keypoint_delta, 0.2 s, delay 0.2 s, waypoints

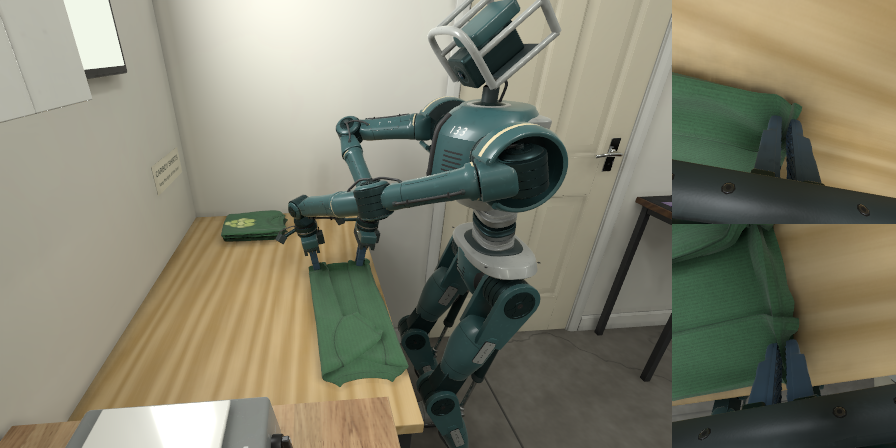R 66 631 1012, -17 99 -1, -12 -1 99, 7. L -74 634 997, 17 98 3, -15 -1 99, 7. Base. Camera 1458, -1 44 90, 100 2 0

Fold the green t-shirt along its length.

R501484496497500504499500495 L501484497501500495499500504 B500500500
